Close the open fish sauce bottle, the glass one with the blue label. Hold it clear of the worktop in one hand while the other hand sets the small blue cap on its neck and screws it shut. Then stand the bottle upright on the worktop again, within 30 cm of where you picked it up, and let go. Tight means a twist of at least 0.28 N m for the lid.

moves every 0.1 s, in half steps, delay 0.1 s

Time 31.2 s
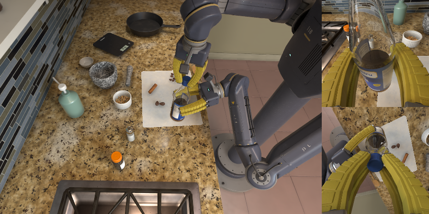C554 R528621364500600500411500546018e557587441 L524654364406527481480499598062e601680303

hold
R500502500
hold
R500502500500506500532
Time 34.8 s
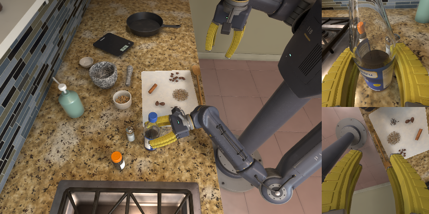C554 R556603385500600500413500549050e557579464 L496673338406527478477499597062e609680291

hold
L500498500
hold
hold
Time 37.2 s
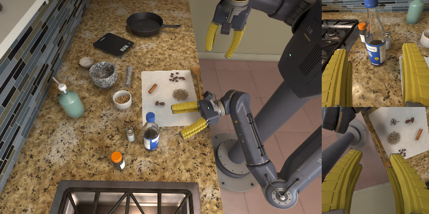C554 R556603385500600500413500549050e557579464 L523656344406527479478499597093e612679287

L510486500
hold
hold
hold
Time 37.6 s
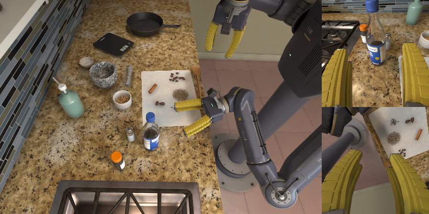C554 R556603385500600500413500549050e557579464 L525654344406527478477499597093e611678287

hold
hold
hold
hold
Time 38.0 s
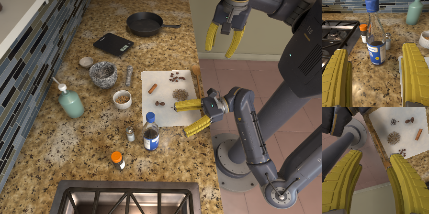C554 R556603385500600500413500549050e557579464 L525654344406527478477499597093e611678287

hold
hold
hold
hold
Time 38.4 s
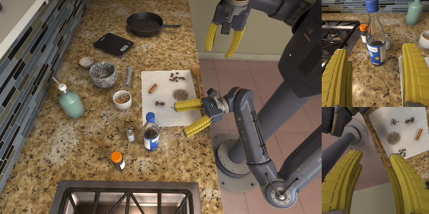C554 R556603385500600500413500549050e557579464 L525654344406527478477499597093e611678287

hold
hold
hold
hold
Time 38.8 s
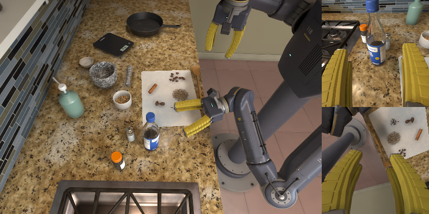C554 R556603385500600500413500549050e557579464 L525654344406527478477499597093e611678287

hold
hold
hold
hold
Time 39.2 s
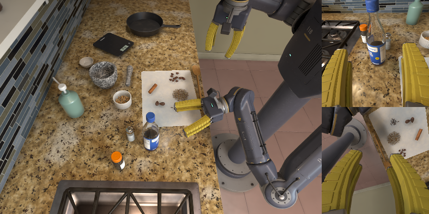C554 R556603385500600500413500549050e557579464 L525654344406527478477499597093e611678287

done
